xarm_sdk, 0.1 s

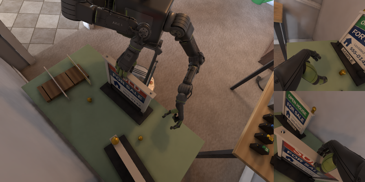R 393 74 348, 2 0 -100, 96 -27 2, 28, tips 15 23 124, 21 67 126, 4 66 125, -13 65 122, -27 62 109. L 462 388 115, 64 -48 -60, -52 -85 13, 66, tips 15 -7 125, 24 -87 126, 6 -87 126, -10 -40 66, -21 -39 59. Base. Camera 756 210 961, -43 -8 -90, -38 92 10
right.set_servo_cartesian([392.5, 73.5, 347.6, 178.8, -0.1, 74.2])
right.set_gripper_position(249)
right.move_thumb(14.9, 23.3, 124.4)
right.move_index(21.0, 66.7, 125.7)
right.move_middle(4.4, 66.1, 125.2)
right.move_ring(-12.7, 65.2, 121.7)
right.move_little(-27.3, 62.5, 109.1)
left.set_servo_cartesian([461.6, 387.6, 115.0, 167.4, -52.0, -21.3])
left.set_gripper_position(581)
left.move_thumb(14.6, -6.7, 125.2)
left.move_index(23.6, -87.3, 126.0)
left.move_middle(6.4, -87.3, 125.7)
left.move_ring(-9.9, -40.1, 65.9)
left.move_little(-21.0, -39.2, 59.5)
base.move(0.0, 0.0, 0.0)

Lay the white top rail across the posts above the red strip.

right.set_servo_cartesian([392.4, 73.9, 347.4, 178.9, 0.0, 74.3])
right.set_gripper_position(306)
right.move_thumb(14.9, 19.3, 124.4)
right.move_index(21.0, 70.7, 125.7)
right.move_middle(4.4, 71.1, 125.2)
right.move_ring(-12.7, 70.2, 121.7)
right.move_little(-27.3, 67.5, 109.1)
left.set_servo_cartesian([481.6, 372.1, 113.9, 171.0, -45.3, -32.0])
left.set_gripper_position(674)
left.move_thumb(14.8, -1.1, 125.1)
left.move_index(23.5, -92.8, 125.8)
left.move_middle(6.3, -92.5, 125.5)
left.move_ring(-9.9, -40.6, 65.7)
left.move_little(-21.3, -39.2, 58.8)
base.move(-0.2, -0.1, 0.0)
